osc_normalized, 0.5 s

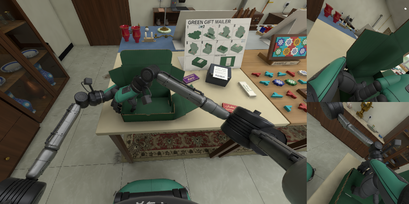R 446 102 853, -1 7 -100, -3 100 7, 42, tips 15 20 124, 21 76 125, 4 79 125, -13 75 122, -27 77 109. L 540 76 861, -15 -95 -28, -99 14 7, 38, tips 22 -23 124, 21 -76 126, 4 -76 125, -13 -101 122, -27 -90 109. Base. Head -3 43. Camera 139 -5 1281, 63 -4 -77, -5 -100 1

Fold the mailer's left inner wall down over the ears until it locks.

[0.000, 0.006, -0.040, 0.158, 0.003, 0.001, 0.39, 0.002, 0.024, -0.007, 0.000, -0.027, -0.006, 0.000, -0.022, -0.006, 0.000, -0.036, 0.000, 0.000, -0.036, 0.000, 0.034, 0.015, 0.042, -0.001, 0.324, 0.023, 0.24, 0.001, 0.008, 0.001, 0.000, 0.000, 0.000, 0.000, 0.000, 0.000, 0.000, 0.000, 0.000, 0.000, 0.000, 0.000, 0.000, 0.000, 0.000, 0.000, 0.000]
